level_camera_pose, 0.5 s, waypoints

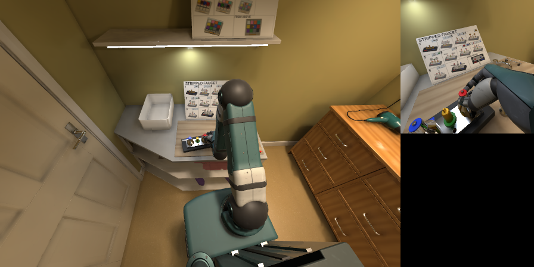R 36 713 548, -63 60 50, 62 0 79, 6, tips 15 32 124, 16 62 125, 7 45 63. Base. Head -12 52. Camera 821, 0 78 62, 100 0 0
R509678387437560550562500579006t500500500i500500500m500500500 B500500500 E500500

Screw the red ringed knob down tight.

R509678387437560550562499579011t500497500i500503500
